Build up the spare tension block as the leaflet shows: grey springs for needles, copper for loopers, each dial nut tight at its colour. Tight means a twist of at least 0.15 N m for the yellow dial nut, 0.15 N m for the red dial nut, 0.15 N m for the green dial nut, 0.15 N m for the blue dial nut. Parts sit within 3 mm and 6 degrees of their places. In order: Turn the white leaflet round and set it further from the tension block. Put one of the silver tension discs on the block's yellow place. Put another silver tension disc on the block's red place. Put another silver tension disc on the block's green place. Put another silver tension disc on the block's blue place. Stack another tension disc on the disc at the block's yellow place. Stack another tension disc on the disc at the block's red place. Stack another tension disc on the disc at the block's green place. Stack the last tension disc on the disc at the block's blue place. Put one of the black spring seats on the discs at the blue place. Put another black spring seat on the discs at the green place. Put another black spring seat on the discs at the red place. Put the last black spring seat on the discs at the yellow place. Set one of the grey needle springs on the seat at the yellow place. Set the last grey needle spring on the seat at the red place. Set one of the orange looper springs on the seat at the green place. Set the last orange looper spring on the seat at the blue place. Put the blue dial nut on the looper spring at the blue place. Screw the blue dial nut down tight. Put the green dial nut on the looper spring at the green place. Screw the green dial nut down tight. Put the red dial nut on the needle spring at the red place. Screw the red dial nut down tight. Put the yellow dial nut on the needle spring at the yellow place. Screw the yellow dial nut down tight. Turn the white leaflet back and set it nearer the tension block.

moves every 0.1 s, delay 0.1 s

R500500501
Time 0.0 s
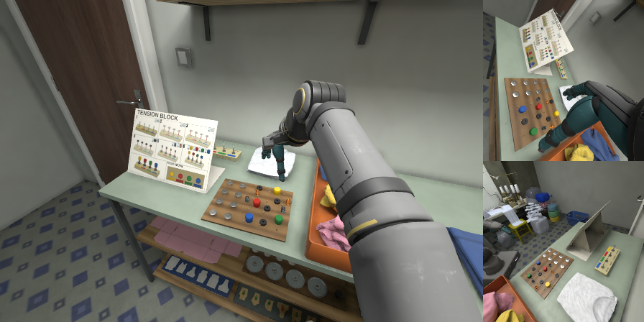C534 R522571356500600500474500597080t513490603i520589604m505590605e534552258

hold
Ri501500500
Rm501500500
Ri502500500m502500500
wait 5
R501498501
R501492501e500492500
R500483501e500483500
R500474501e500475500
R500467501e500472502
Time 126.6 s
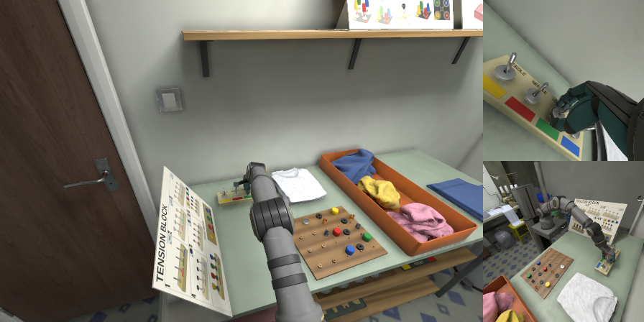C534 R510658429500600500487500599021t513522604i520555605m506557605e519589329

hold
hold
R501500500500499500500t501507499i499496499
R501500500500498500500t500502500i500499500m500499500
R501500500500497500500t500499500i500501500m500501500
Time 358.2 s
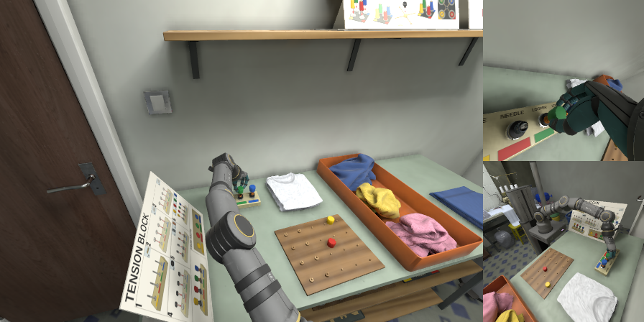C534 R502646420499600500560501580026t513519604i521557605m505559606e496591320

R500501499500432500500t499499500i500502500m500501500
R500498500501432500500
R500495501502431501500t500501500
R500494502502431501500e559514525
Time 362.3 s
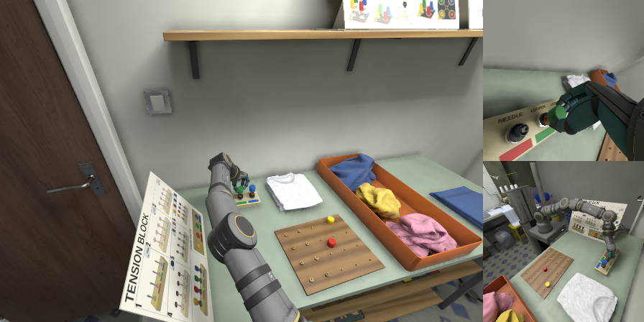C534 R501646420500600500569500573024t513520605i521556606m505557606e496594321

R501501499500435500500t499497500i500503500m500503500
R501500499500432500500
R500498500501431500500t500499500
R499495501501431501500
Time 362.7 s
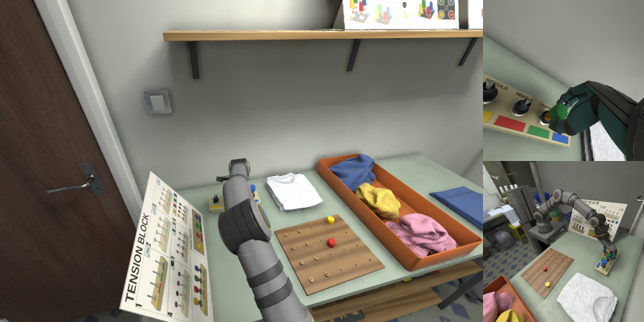C534 R502648419500600498515502599028t512518605i521559606m505559606e506579318

R500494502502432502500t500501500i500501500
R501494502501433502500
R503496501501445503500
R504497501500465502500i499500500
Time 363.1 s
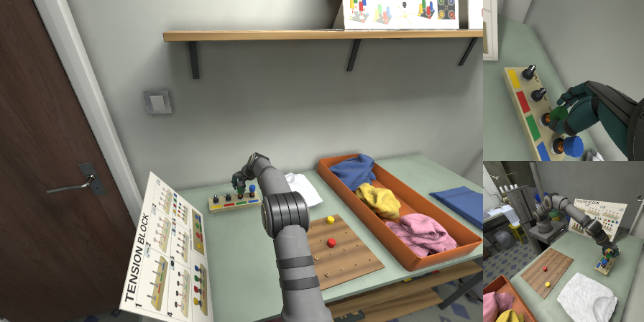C534 R500647419502600499434502575029t512518605i521560606m505560606e526582326

hold
hold
R501500499500499501500
hold
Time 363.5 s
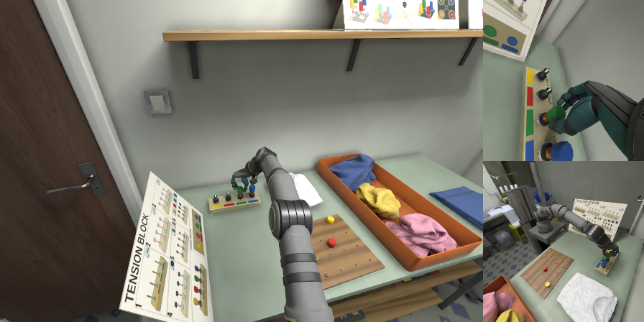C534 R501646420501600500415500552029t512518605i520560606m505560606e530591331

hold
hold
R500500500500499500500t500503500i500496500m501496500
R500500500500498500500t500505500i500494500m501494500
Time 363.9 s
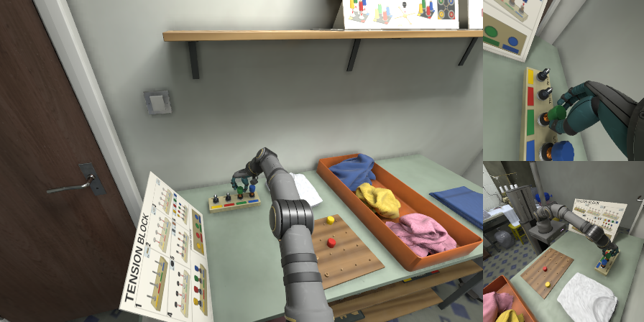C534 R501647419500600500415500552029t512518605i520560606m505560606e530591331

R500500500500497500500t500505500i500494500m500494500
R501499500500497500500t501500500i500493500m500499499
R501499500500497500500t500505499i500497499m500496498
R501500500500500500500t501511497i499495498m500493497
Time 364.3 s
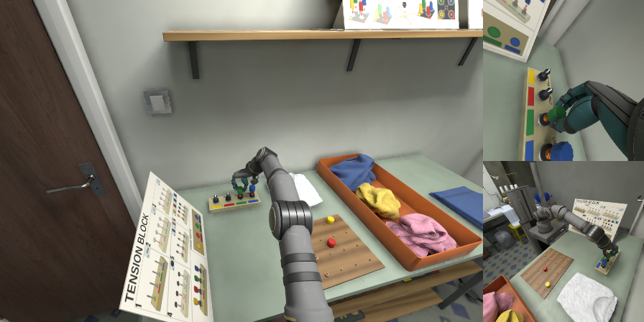C534 R501647420500600500413500550023t513520605i520555606m505557606e530592331

R500500500500516500500t501517495i499492497m499491497
R500499500500534500500t501515496i499493498
R500499500500548500500e477453473
R501500499500555500500t501515496
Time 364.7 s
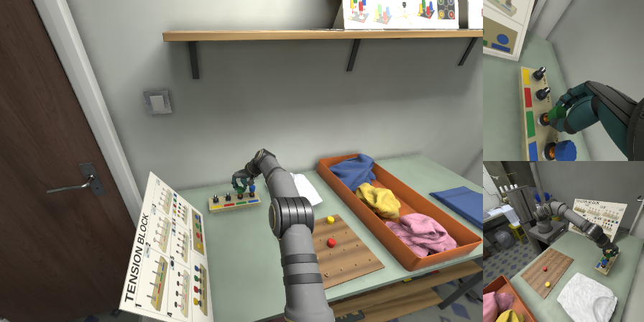C534 R501647420500600500421500561021t513522604i521554605m505555605e529587329

R501500499500557500500t501517495i498493498
R501500499500557500500
R501500500500557500500m500491497
R502499500501557500500t503515496i499491498
